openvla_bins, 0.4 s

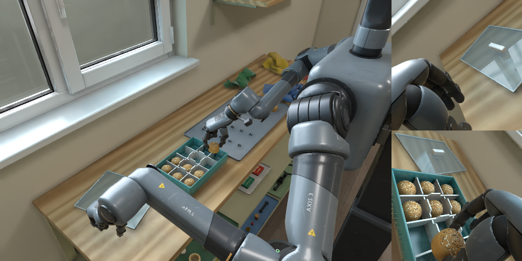R 70 53 1099, -3 81 59, -100 0 -6, 20, tips 16 21 123, 26 72 125, 6 44 63, -13 42 56. L -213 251 735, 1 81 59, 77 37 -52, 29, tips 17 -24 123, 26 -70 125, 6 -70 124, -13 -40 67. Base. Camera 801, -1 -81 -59

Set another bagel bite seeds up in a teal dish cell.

113 154 118 129 122 124 16 128 128 128 128 128 128 128 128 128 128 128 128 128 128 128 128 128 128 78 128 128 128 128 128 128 128 128 128 128 128 128 128 128 128
